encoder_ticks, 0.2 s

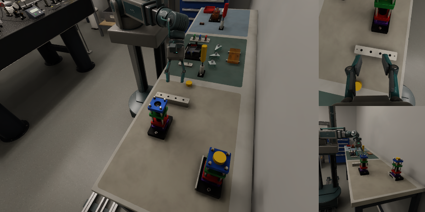R joints -54 94 26 27 -24 -67 -134, 479 445 112, 57 13 -81, 22 -98 -1, 49. Torso joints 653. Camera 1010 624 572, -59 -30 -75, -37 93 -8
1432,3115,26,27,1771,1282,522,49,653

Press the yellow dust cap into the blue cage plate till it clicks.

1363,3076,12,14,1727,1323,573,49,653
